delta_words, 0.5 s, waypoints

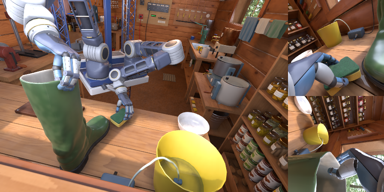R -167 181 291, 4 88 -48, 95 -18 -26, 7, tips 12 27 104, 18 46 106, 3 47 105, -11 48 102. L -63 485 536, -15 88 -45, -77 18 61, 46, tips 13 -8 105, 18 -66 106, 3 -67 106, -11 -70 103. Camera 526, 6 55 83, 99 -10 0

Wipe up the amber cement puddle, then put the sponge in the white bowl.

R right 0 tipaway 0 close 7t502514496i499489496m500496498r500498499 L right 53 up 47 away 27 ccw 6 close 15t499494499i500503500m500502500r500501500
